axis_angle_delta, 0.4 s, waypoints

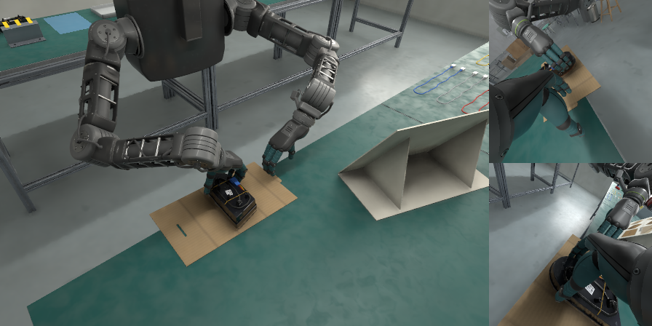R 505 -163 846, -13 -7 -99, -17 98 -5, 78, tips 16 -5 125, 21 88 126, 4 90 125, -12 89 122. L 533 25 842, -1 0 -100, 0 100 0, 80, tips 15 1 125, 21 -94 125, 4 -95 125, -13 -95 122. Base. Camera 1070 -518 1492, -60 46 -66, 60 80 1

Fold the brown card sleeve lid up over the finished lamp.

right position: -0.1 0.1 0.0; gripper: 9.6; thumb: -0.1 -0.5 -0.1; index: 0.0 1.4 -0.1; middle: 0.0 1.3 0.0; ring: 0.0 1.4 0.0
left position: 0.0 0.0 0.0; thumb: 0.0 0.0 0.0; index: 0.0 0.0 -0.1; middle: 0.0 0.0 0.0; ring: 0.0 0.0 0.0
base: 0.0 0.0 0.0
